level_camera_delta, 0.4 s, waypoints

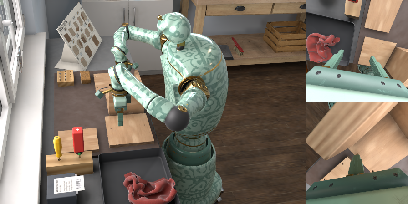R -77 1132 1668, 19 98 -7, -30 -1 -96, 0. L -85 978 1209, 0 100 0, -18 0 98, 80. Base. Camera 1215, 3 59 80, 100 -6 0

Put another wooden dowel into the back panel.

R501512500500500500501 B500500500
